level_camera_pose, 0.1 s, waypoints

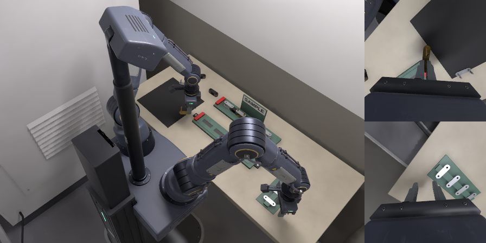R 380 1149 500, 0 100 0, 2 0 100, 38. L 48 1163 990, -3 100 -4, -1 3 100, 5. Base. Camera 1225, 1 78 62, 100 -1 0
R595787375500600500502500600038 L512791497497600496499503600005 B500500500

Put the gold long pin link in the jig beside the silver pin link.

R595787375500600500501500600038 L530788484494600496534506594000
